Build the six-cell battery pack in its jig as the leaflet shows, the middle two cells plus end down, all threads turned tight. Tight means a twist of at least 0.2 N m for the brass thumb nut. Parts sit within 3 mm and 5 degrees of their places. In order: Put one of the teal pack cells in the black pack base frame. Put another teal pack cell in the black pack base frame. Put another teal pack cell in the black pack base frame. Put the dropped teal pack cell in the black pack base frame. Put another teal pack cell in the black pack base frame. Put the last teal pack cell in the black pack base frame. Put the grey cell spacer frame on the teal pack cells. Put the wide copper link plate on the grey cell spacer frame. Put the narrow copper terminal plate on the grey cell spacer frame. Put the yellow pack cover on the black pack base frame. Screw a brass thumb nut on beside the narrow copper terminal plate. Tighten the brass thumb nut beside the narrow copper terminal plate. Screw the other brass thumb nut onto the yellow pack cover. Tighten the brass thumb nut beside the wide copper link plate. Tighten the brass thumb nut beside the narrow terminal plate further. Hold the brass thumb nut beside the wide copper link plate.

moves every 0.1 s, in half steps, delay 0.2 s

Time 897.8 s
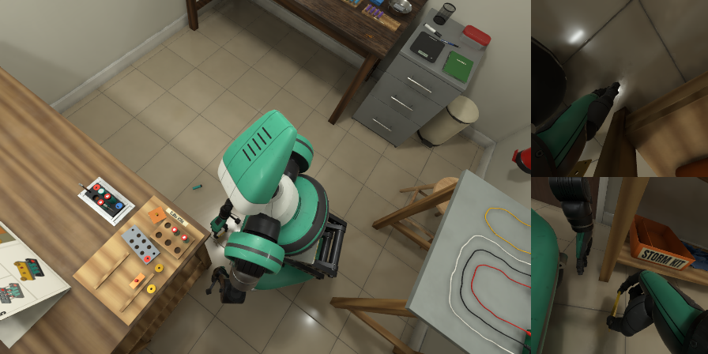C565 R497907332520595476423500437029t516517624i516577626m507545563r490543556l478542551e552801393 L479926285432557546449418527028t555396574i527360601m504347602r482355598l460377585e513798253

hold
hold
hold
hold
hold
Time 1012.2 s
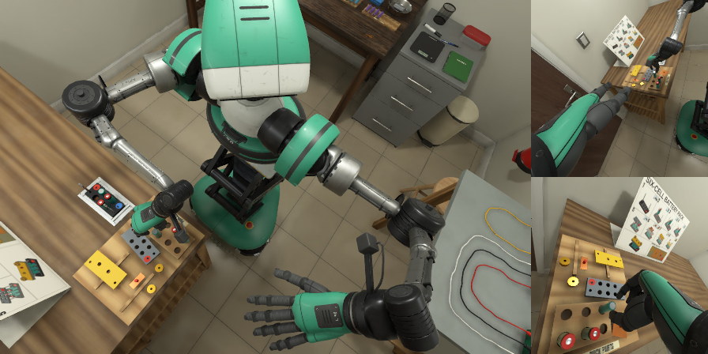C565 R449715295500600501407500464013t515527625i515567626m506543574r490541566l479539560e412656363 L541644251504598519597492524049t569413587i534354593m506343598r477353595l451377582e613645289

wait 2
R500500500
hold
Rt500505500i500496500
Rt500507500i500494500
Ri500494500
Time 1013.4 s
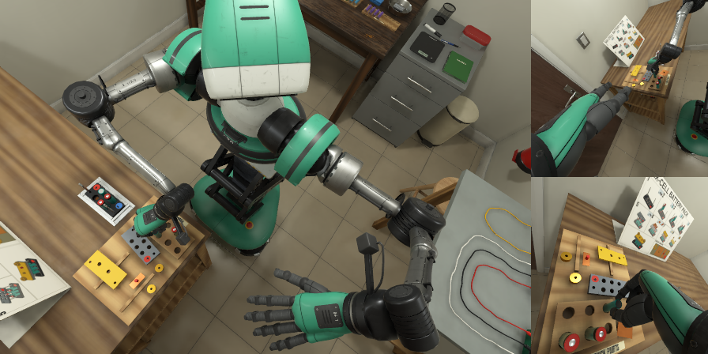C565 R449719295500600501407500464006t515532625i515561626m506543574r490541566l479539560e412657362 L541644251504598519597492524049t569413587i534354593m506343598r477353595l451377582e613644289

R500496500t501513496i501489496m500500497r500500497
R500482500m500500497r500500497l501500497
R500462500500502500500i501488496m500500497
R500436502500508500500m500500497r500500497e502444498
R497414504500516500500i502488496m500500497r500500497l500500498e509408497
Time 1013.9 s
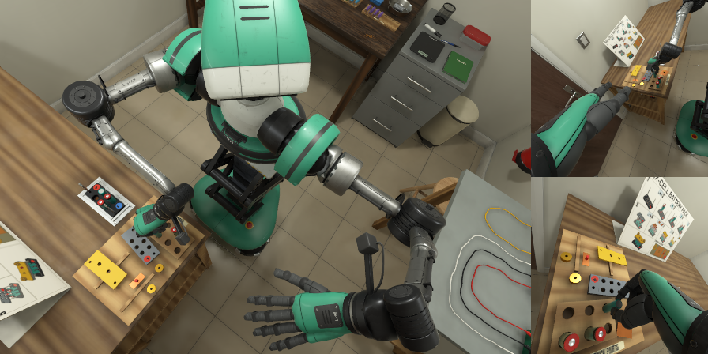C565 R449718295500600501407500464004t515533624i515561626m506544571r490540562l479539556e412656362 L541644251504598519597492524049t569413587i534354593m506343598r477353595l451377582e613644289

R484404510502536500500m500500497l500500498e519392497
R467408519502554500500m500500497r500501497l500500498e524400504
R440430533502564500500e515410523
R420456544502566500500m500500497l500501499e506424535
R418480544502566500500e509436532
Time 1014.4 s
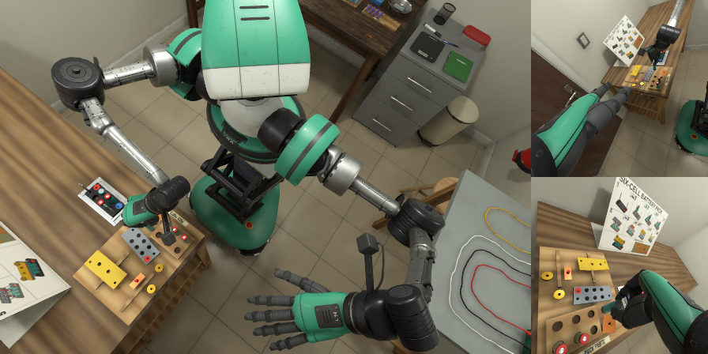C565 R446698297500600501401500488004t515533624i516561625m506544566r491540558l479539553e415636363 L541644250504598519597492524049t569413587i534354593m506343598r477353595l451377582e613644289

R425494539502566502500m500501498r499501499l500501499e517446519
R432502536502568502500e518458511
R434502534502570502500e507480509
R434500534502570500500t502513496r500502499l500501499e492502509
R433502536502568500500e486512510
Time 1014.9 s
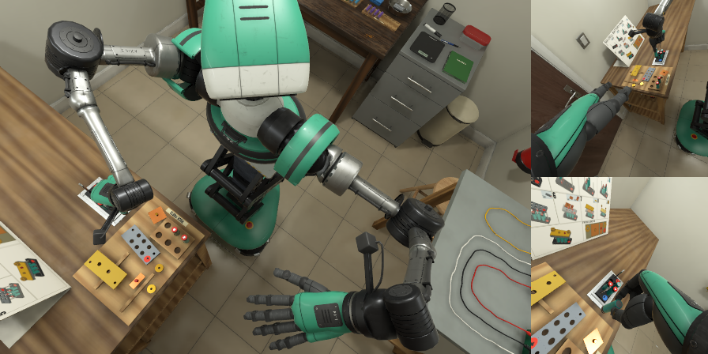C565 R426692307500600502411499546005t515533624i516561625m507545563r490542557l479541551e418620369 L541644251504598519597491524049t569413587i534354593m506343598r477353595l451377582e613645289

R433504536502568500500
R435506536502566502500
R435514536502562502500
R438524535502556502500
R458534524500542500500
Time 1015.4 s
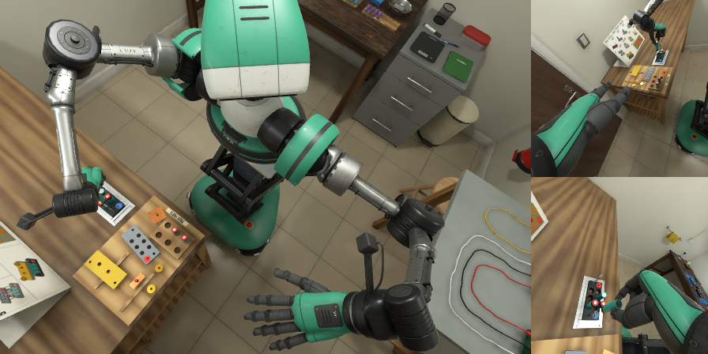C565 R407694317500600503459498591005t515533624i516561625m507545563r490543556l478542551e413624373 L541644251504598519597492524049t569413587i534354593m506343598r477353595l451377582e613645289

R480536509500526500500
R496522501500512500500
hold
R502498500
hold
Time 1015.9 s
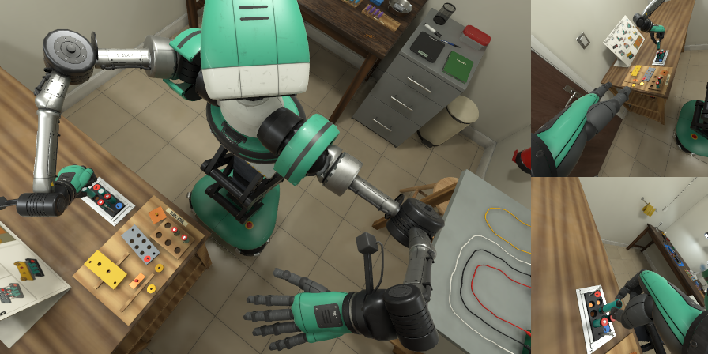C565 R400701321501600503486497599005t515533624i516561625m507545563r490543556l478542551e411629373 L541644251504598519597492524049t569413587i534354593m506343598r477353595l451377582e613645289

R500502502
R498518500
R498536500498500500500
R498554500
R498564500
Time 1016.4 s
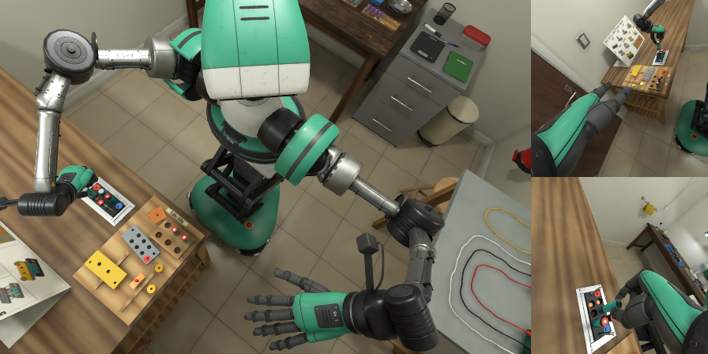C565 R400703321501600503486497599005t515533624i516561625m507545563r490543556l478542551e410631373 L541644251504598519597492524049t569413587i534354593m506343598r477353595l451377582e613645289

R500556500
R500540500
R500530500
R500524500
R502514500
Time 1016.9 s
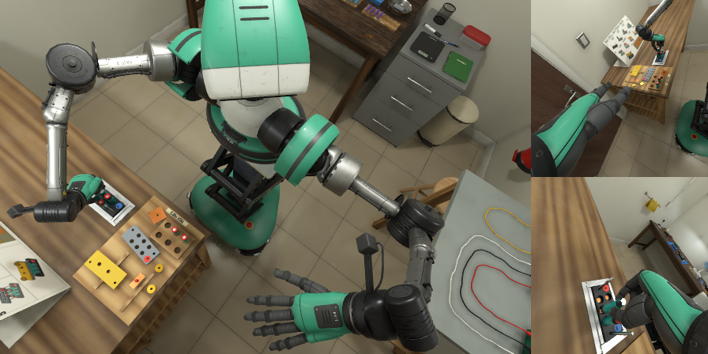C565 R399716321501600502486498599005t515533624i516561625m507545563r490543556l478542551e410637370 L541644251504598519597492524049t569413587i534354593m506343598r477353595l451377582e613645289

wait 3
Rt501506498i501494498
Rt499500500i500499500
Rt500499500i500501500
Rt500498500i500502500
Rt500498500i500502500
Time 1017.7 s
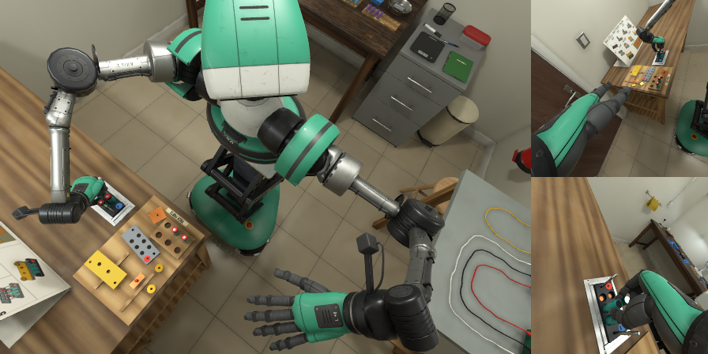C565 R400719321501600502486498599006t515532624i515562626m507545563r490543556l478542551e409638370 L541644251504598519597492524049t569413587i534354593m506343598r477353595l451377582e613645289

Rt500497500i499503500
Rt500497500i499503500
Rt500497500m500499504r500498504l500499503
Rr500499503
Ri500501500m500499508r500498507l501498506
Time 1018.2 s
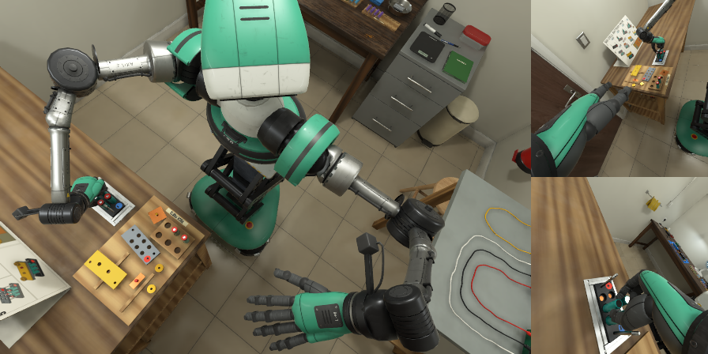C565 R400719321501600502486498599012t515529624i515566626m507545563r490543556l478542551e409638370 L541644251504598519597492524049t569413587i534354593m506343598r477353595l451377582e613645289

R500490500m500500505r500499504l500499503
R500474500r500500504e504482503
R502450498500502500500m500500502r500500502l500500502e505472509
R511426498500506500500m500500502r500500502e506464511
R532426489500512500500r500500502e512466502
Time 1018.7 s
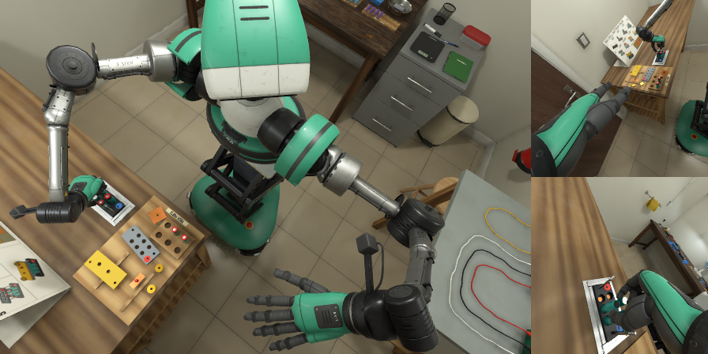C565 R400716321501600502486498599013t515527624i515567626m507544570r490541563l478540556e410636370 L541644251504598519597492524049t569413587i534354593m506343598r477353595l451377582e613645289

R565446476500516502500m500500502r500500502l501500502
R591474466500518500500m500500502r500499501
R599492461500522500500r500499501
R602504460500526500500
R604506460500528500500
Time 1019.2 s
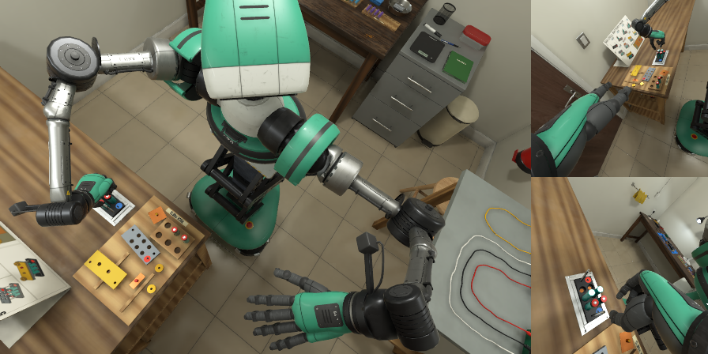C565 R414702315501600501499499600013t515527624i515567626m507543573r490541566l479539559e413629368 L541644251504598519597492524049t569413587i534354593m506343598r477353595l451377582e613645289

R604506460500528498500e536506453
R604506460498528500500
R604506460498526500500
R604506460498526500500
R597514463498524498500
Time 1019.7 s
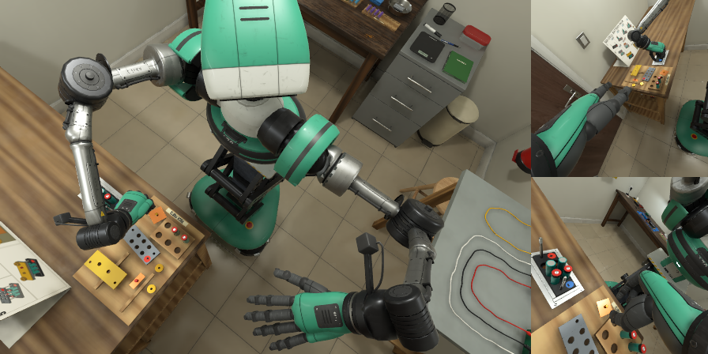C565 R444704304500600501525499597013t515527624i515567626m507543574r490540566l479539559e424631355 L541644251504598519597492524049t569413587i534354593m506343598r477353595l451377582e613645288

R586528467498522498500
R563538476498516498500
R532542487498510500500
R511534496
hold
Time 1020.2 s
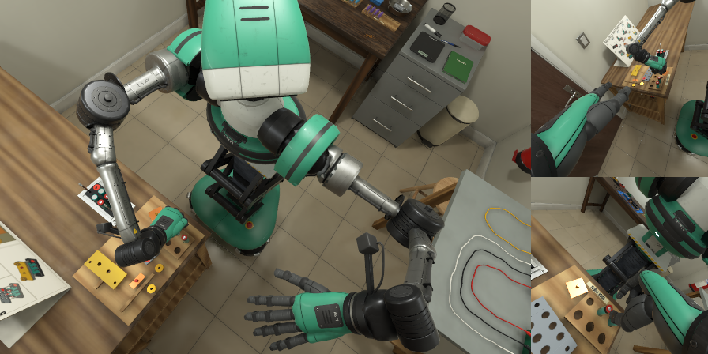C565 R463709297500600501540499592013t515527624i515567626m507543574r490540566l479539559e431636347 L541644251504598519597492524049t569413587i534354593m506343598r477353595l451377582e613645288

hold
hold
R500500500
R498508500
R496522499500502498500
R496530501
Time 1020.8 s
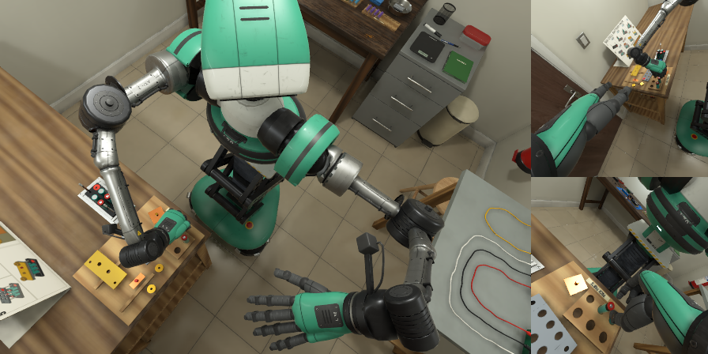C565 R463713297500600500541500591013t515527624i515567626m507543574r490540566l479539559e431638346 L541644251504598519597492524049t569413587i534354593m506343598r477353595l451377582e613645288

R496528501
R498520502
hold
hold
hold
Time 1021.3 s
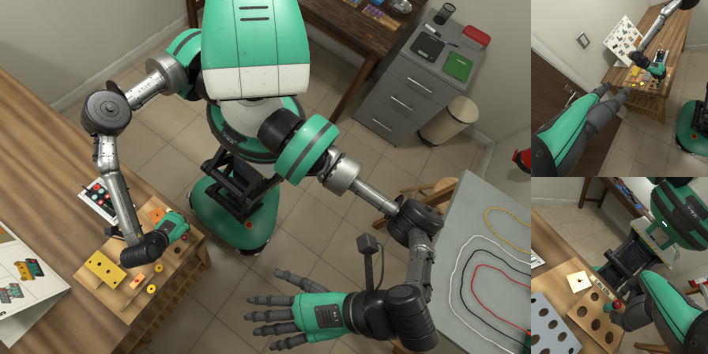C565 R462719297501600501541499591013t515527624i515567626m507543574r490540566l479539559e431642345 L541644251504598519597492524049t569413587i534354593m506343598r477353595l451377582e613645288

Rt500505500i500494500
R500500498
Ri501493500
R502500500t500504500i501493500
Rt500501500i500496499
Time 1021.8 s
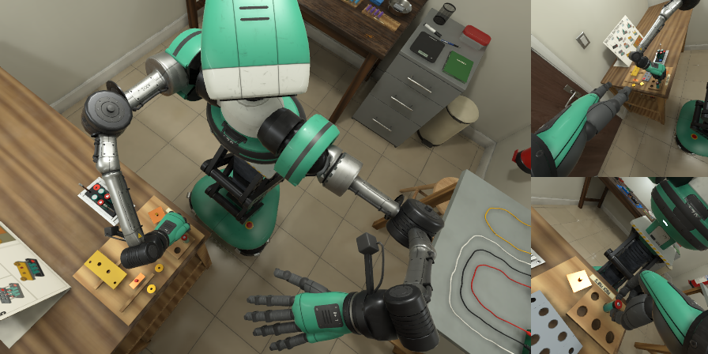C565 R462719297501600501541499591007t515531624i515562626m507543574r490540566l479539559e431642345 L541644251504598519597492524049t569413587i534354593m506343598r477353595l451377582e613645288

Rt501506498i501493497m500500499r500500499l500500499
Rt501511497i502490496m500500497r500500497l500500497
Rt502513496i502489496
Rm500500497r500500497
R500498500m500500497r500500497l501501498
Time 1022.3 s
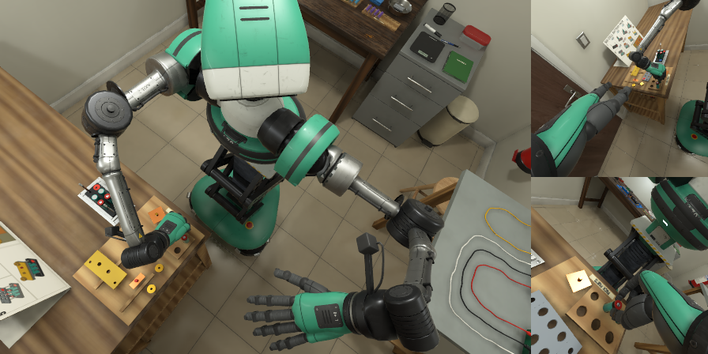C565 R463719297501600501542499591005t515532624i516560625m507544572r490540564l479539557e431642345 L541644251504598519597492524049t569413587i534354593m506343598r477353595l451377582e613645288

R500490500t501511497m500500497l501501498
R500474500m500500497r500500497l501501498
R500448502m500500497r500500497l500500498e501468506
R500422502e500456512
R489406506m500500497r500501497l500500498e495450521
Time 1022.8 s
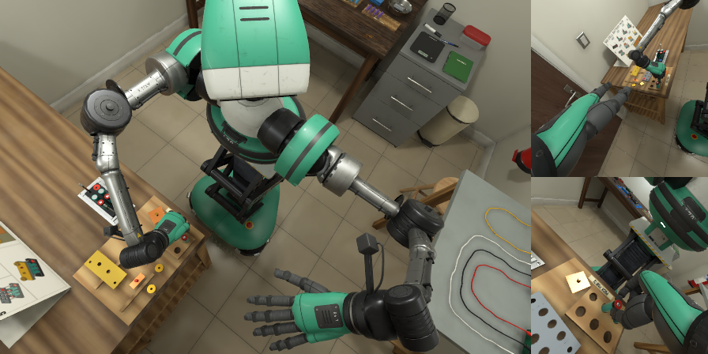C565 R462716297501600501542499591005t515532624i516560625m507544568r490540560l479541554e431641346 L541644250504598519597492524049t569413587i534354593m506343598r477353595l451377582e613645288

R473404516500502500500
R451418527500504500500
R427442539500504500500m500501498r499501499l500501499
R412468547502504498500
R403488551502504500500
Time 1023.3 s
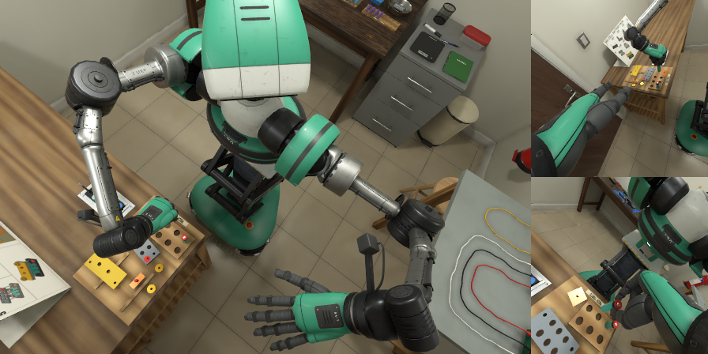C565 R455694301501600500543500590005t515532624i516560625m507544564r491541557l479541552e428629352 L541644250504598519597492524049t569413587i534354593m506343598r477353595l451377582e613645289

R403502551502504500500r500502499e456496558
R403506551500506500500e460496558
R403504551500506500500
R403504551502506500500
R402504553502506500500
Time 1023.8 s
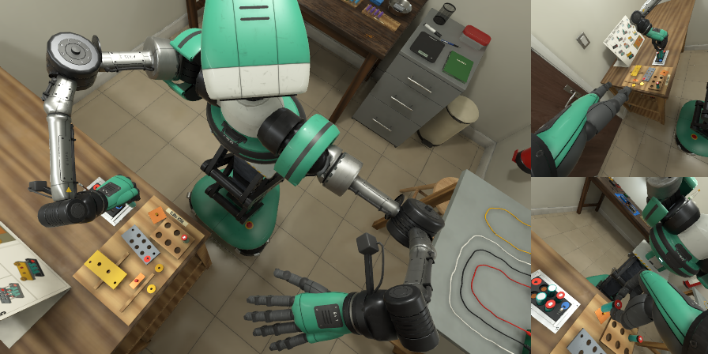C565 R427692315502600500547500588005t515532624i516560625m507545563r490543556l478541551e413627371 L541644250504598519597492524049t569413587i534354593m506343598r477353595l451377582e613645289

R403504551
R407510550500504502500
R416522543500504502500e485510532
R436530532502504502500
R467534517
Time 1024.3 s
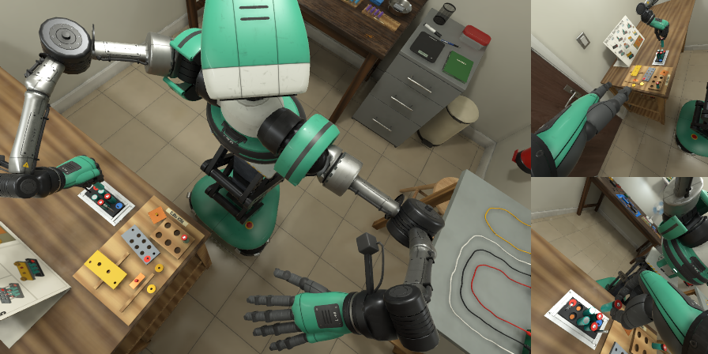C565 R403695328502600500551499586005t515532624i516560625m507545563r490543556l478541551e406630383 L541644251504598519597492524049t569413587i534354593m506343598r477353595l451377582e613645289

R489530506
R500516500
hold
hold
R500498500
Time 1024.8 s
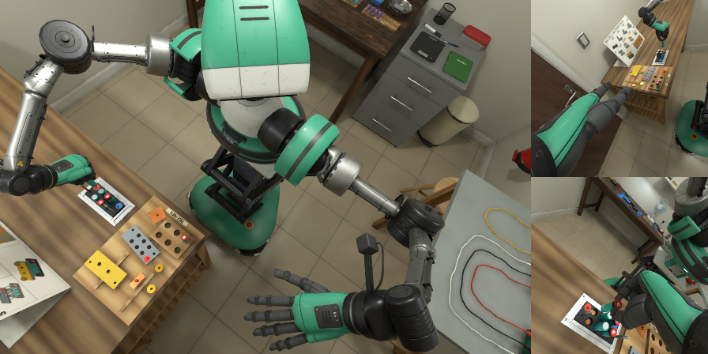C565 R398701330501600500552499585005t515532624i516560625m507545563r490543556l478541551e405632384 L541644251504598519597492524049t569413587i534354593m506343598r477353595l451377582e613645289

R500508500498500500500
R500524502494500499500
R499546504494500499500t502512497
R502562502494500501500
R500562502
R500548502
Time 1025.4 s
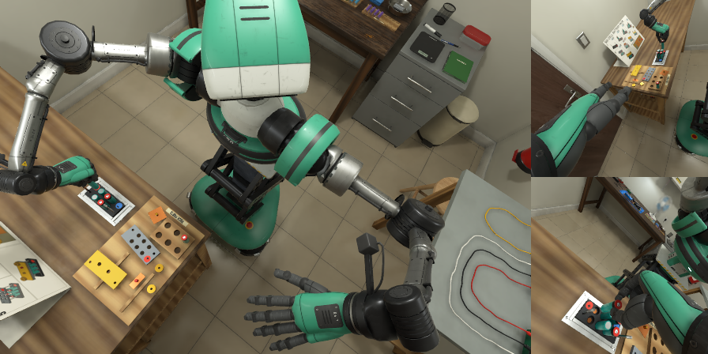C565 R398706330501600498552501585005t515532624i516560625m507545563r490543556l478541551e404634385 L541644251504598519597492524049t569413587i534354593m506343598r477353595l451377582e613645289

R500534500
R500526500
R500518500
R500508500
hold
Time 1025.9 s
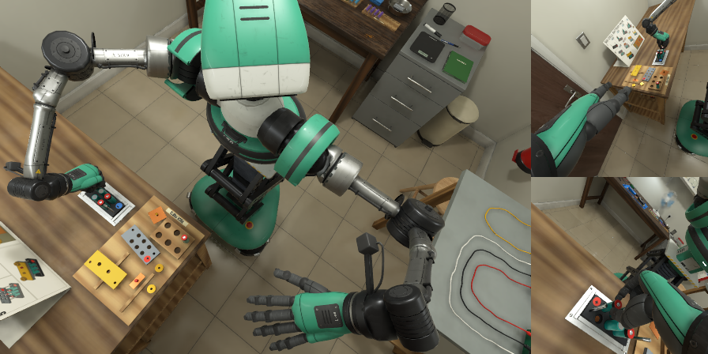C565 R398718330501600496552503585005t516532624i516560625m507545563r490543556l478541551e403639383 L541644251504598519597492524049t569413587i534354593m506343598r477353595l451377582e613645289

hold
Rt501506498i501495498
Rt500501500i500499500
Rt500499500i500501500
Rt500498500i500501500
Rt500498500i500502500
Rt500497500i499503500
Rt500496500i499504500
Rt500497500m500499504r500498504l500499502
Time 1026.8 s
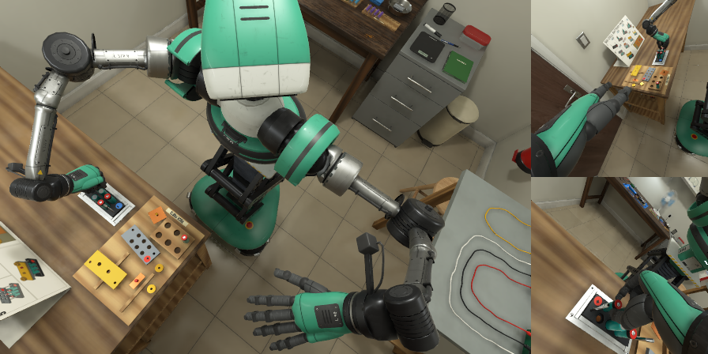C565 R398719330501600496552503585008t515530624i516562626m507545563r490543556l478541551e403640383 L541644251504598519597492524049t569413587i534354593m506343598r477353595l451377582e613645289

Rt500499500r500499503l500498505
Rm499499508r500498507l500499504
R500490500r500500504
R500474500r500500504l500500502
R504450499m500500502r500500502e505472505
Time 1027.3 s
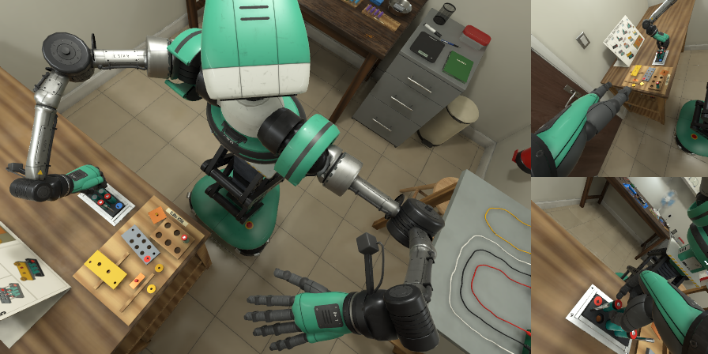C565 R398719330501600496552503585013t515527625i515567626m506543569r490541561l478540555e403640383 L541644251504598519597492524049t569413587i534354593m506343598r477353595l451377582e613645289

R513424494m500500502r500500502
R535424483502498500500m500500502l500500502
R564446466502496500500m500500502r500500502
R587474451502496498500r500499501
R596494444502496498500r500499501l501500501
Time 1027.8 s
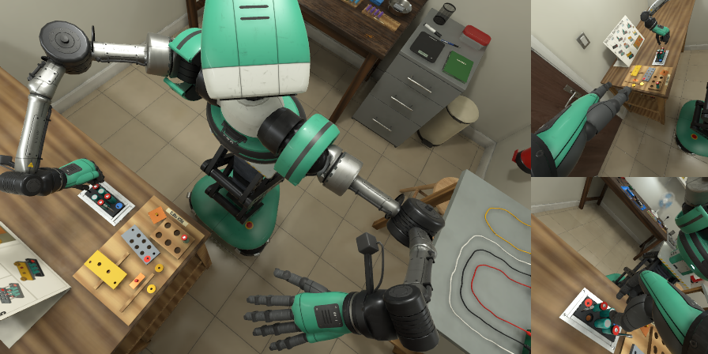C565 R403704328501600496552503586013t515527625i515567626m506543573r490541564l478540558e405632383 L541644251504598519597492524049t569413587i534354593m506343598r477353595l451377582e613645289

R598504445502496498500m500501501r500499501e528496438
R600504445500494500500
R600502445500494500500l500499501
R600504445500496498500
R598504445502496498500
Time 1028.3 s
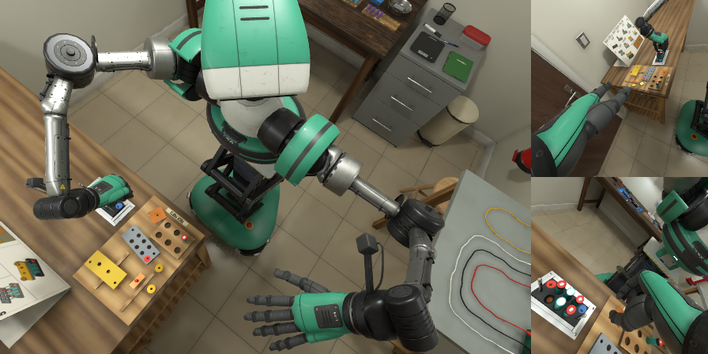C565 R426703315501600498548501588013t515527625i515567626m506543574r490540566l479540559e411631371 L541644250504598519597491524049t569413587i534354593m506343598r477353595l451377582e613645289

R598504445502496500500
R598506447500494500500e559508435
R600504447 Le502496502
R593512448500496500500
R585524453500496500500e555548446
